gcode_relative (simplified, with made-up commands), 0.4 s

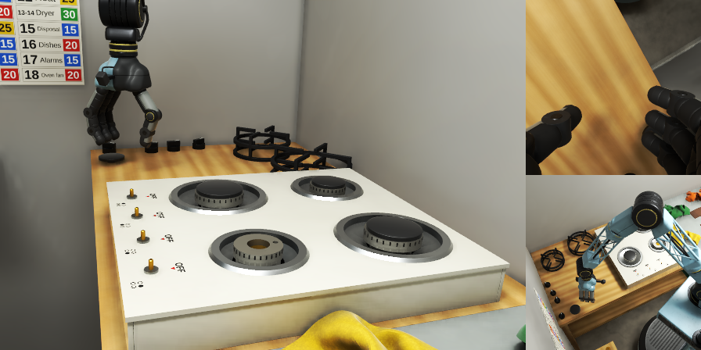R 576 340 94, -1 1 -100, -58 82 1, 74, tips 0 -49 176, 30 47 178, 0 48 178, -30 47 178. Camera 110 -737 365, 60 74 -30, 78 -62 4

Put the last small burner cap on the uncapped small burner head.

G91 G1 X9.9 Y85.5 Z-23.5 A0.0 B0.0 C0.0 S74.6
